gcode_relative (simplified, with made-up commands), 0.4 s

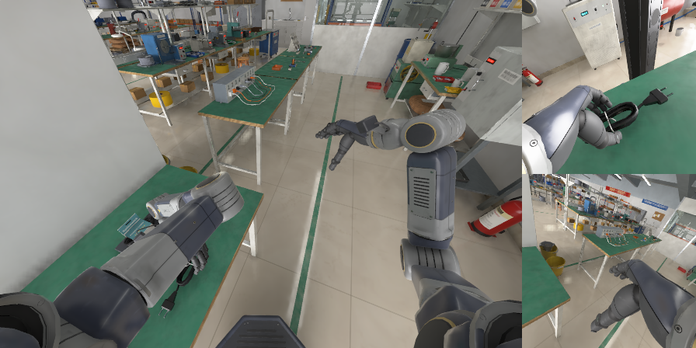R 536 -188 398, 20 38 -91, 95 15 27, 96, tips 15 -12 123, 21 106 124, 4 106 125, -13 107 122, -28 104 102. L 319 257 48, -32 11 -94, 38 92 -3, 51, tips 16 -13 124, 21 -80 126, 4 -79 125, -13 -78 122, -28 -77 109. Base. Camera 116 1 714, 71 1 -71, 1 -100 0

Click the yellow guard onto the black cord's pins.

T2 G91 G1 X-0.1 Y-0.4 Z6.1 A0.0 B0.0 C0.0 S36.3
